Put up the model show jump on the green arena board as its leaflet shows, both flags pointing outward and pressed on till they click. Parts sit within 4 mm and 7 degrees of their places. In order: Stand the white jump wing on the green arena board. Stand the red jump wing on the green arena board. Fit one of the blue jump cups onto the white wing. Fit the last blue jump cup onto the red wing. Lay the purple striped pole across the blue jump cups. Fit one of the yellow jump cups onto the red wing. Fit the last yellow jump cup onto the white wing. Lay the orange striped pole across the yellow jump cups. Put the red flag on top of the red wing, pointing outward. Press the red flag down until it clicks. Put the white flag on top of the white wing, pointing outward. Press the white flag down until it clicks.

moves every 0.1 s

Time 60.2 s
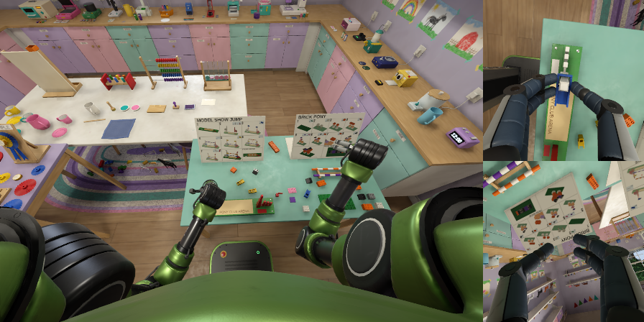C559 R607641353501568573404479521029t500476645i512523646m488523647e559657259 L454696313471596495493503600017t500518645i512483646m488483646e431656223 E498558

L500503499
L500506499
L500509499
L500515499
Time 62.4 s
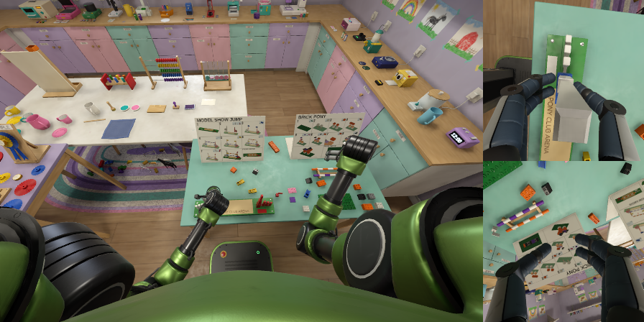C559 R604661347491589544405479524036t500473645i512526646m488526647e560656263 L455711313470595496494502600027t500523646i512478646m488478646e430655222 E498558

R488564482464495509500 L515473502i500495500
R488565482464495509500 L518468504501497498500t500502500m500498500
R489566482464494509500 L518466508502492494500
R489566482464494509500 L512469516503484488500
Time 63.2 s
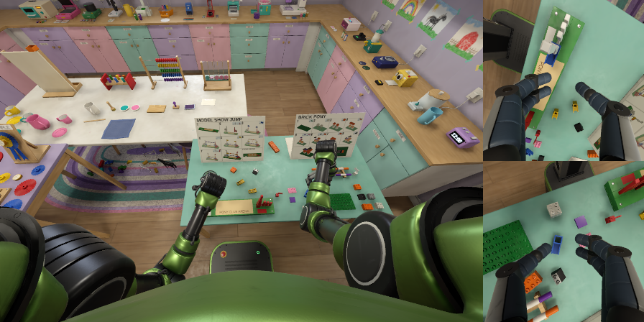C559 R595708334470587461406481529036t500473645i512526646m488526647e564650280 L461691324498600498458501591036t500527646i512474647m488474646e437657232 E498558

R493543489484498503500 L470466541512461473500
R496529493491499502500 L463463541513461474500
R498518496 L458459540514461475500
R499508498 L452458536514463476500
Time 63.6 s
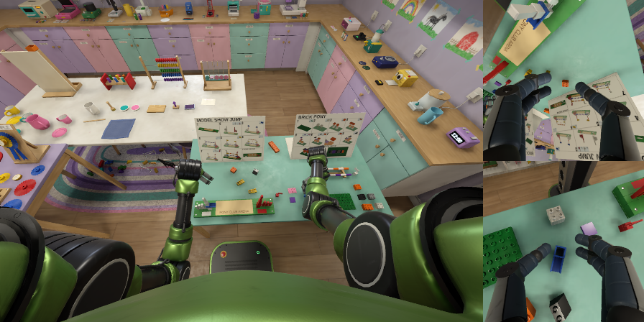C559 R594720331468578447406482530036t500473645i512526646m488526647e567646288 L451679339528594519422510562036t500527646i512474647m488474646e441658238 E498558

L448456534515464477500
L444455528515466478500
L442455524515467480500
L440455518515469481500
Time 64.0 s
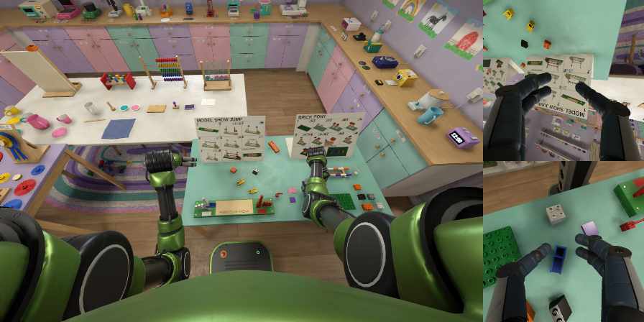C559 R594721331468579447406482530036t500473645i512526646m488526647e567646288 L432663351538579549408526529036t500527646i512474647m488474646e440658245 E498558

L439455513515471483500
L438455507515472484500
L438456503515473485500
L441458499515475486500
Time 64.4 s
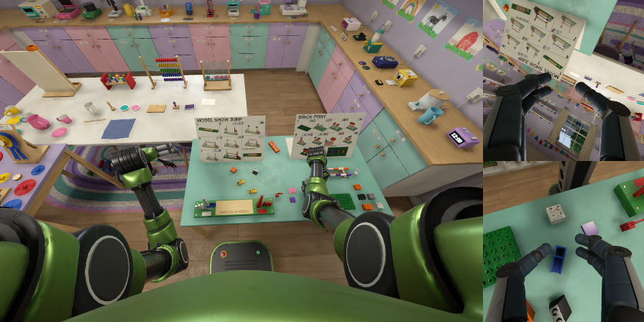C559 R594721331468579447406482530036t500473645i512526646m488526647e567646288 L410647356530560574410543503036t500527646i512474647m488474646e437657251 E498558

L447462496513478488500
L458470495510484491500
L471479495507489494500
L484489496504494497500
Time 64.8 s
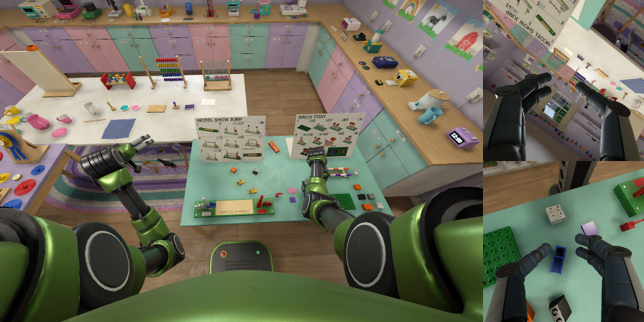C559 R594721331468579447406482530036t500473645i512526646m488526647e567646288 L394635355520546587417554490036t500527646i512474647m488474646e433657254 E498558

L494495497502497499500
hold
hold
L500500499
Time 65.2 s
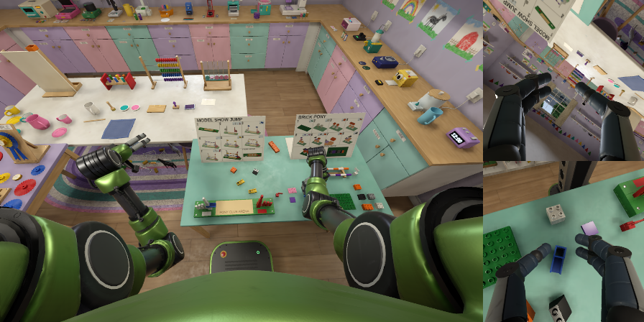C559 R594721331468579447406482530036t500473645i512526646m488526647e567646288 L392634355518544588418555489036t500527646i512474647m488474646e433657254 E498558

hold
hold
hold
R501499499
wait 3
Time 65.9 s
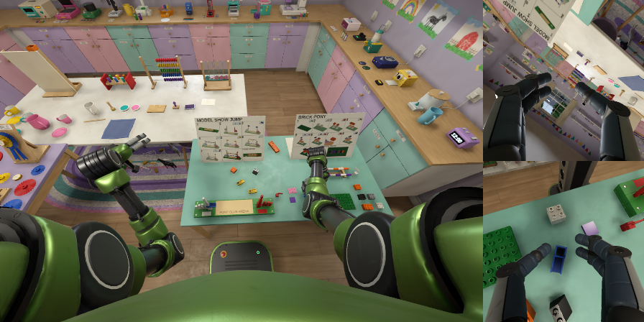C559 R594721331468579447406482530036t500473645i512526646m488526647e567646288 L392634355518544588417555489036t500527646i512474647m488474646e433657254 E498558

R501505499
R501511499
R502517498500501499500
R502518499
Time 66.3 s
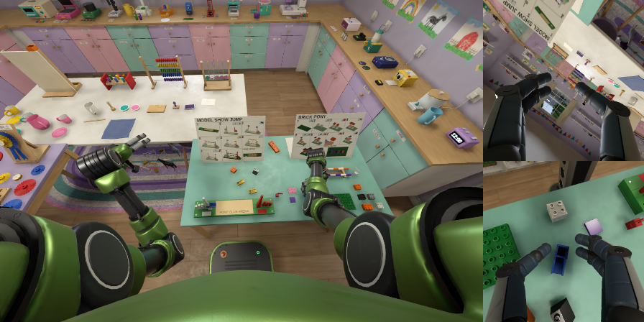C559 R595725331468579447406483531036t500473645i512526646m488526647e568645290 L392634355518544588417555489036t500527646i512474647m488474646e433657254 E498558

R502515499
R501510499
R500505499
hold
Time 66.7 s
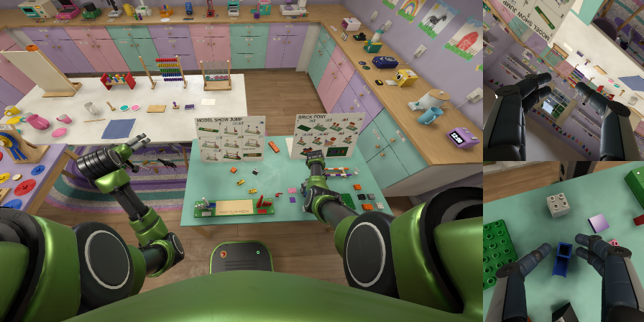C559 R595728331468579447406483531036t500473645i512526646m488526647e569643292 L392634355518544588417555489036t500527646i512474647m488474646e433657254 E498558

hold
hold
Rt500507501m500494501
hold
Rt500508500m500494500
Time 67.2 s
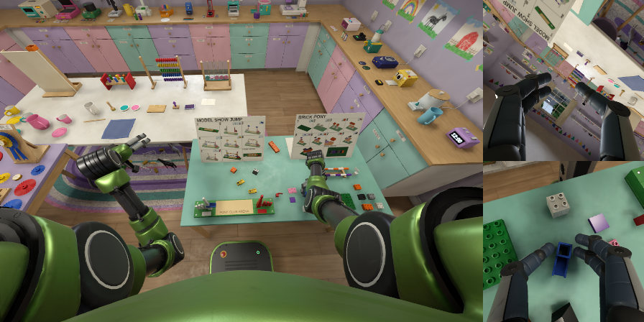C559 R595729331468579447406483531028t500478646i512526646m488522648e569643292 L392634355518544588417555489036t500527646i512474647m488474646e433657254 E498558

Rt500507499m500492499
hold
Rt500503500
Rt500503500m500494499
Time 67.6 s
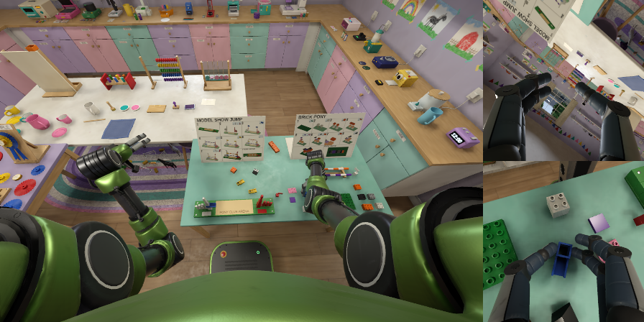C559 R595729331468579447406483531022t500483646i512526646m488517647e569643292 L392634355518544588417555489036t500527646i512474647m488474646e433657254 E498558

Rt500505500m500492498
Rt500506500m500491498
Rt500508499m500491497
Rt500508498m500490497
